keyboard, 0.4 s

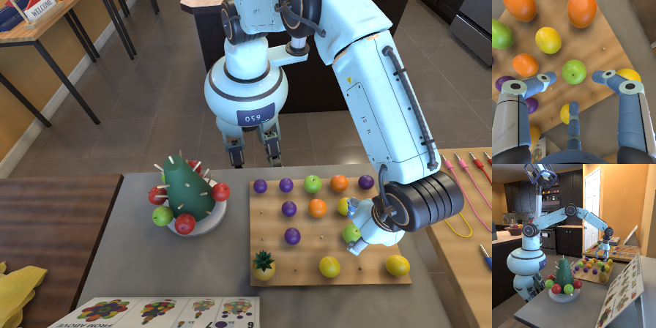R 236 564 214, 5 98 20, 37 17 -91, 63, tips 0 -40 147, 35 20 147, -34 19 147. Base. Camera 1426, -6 80 60, 100 7 0

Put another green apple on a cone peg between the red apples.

> d1 f19 w4 x1
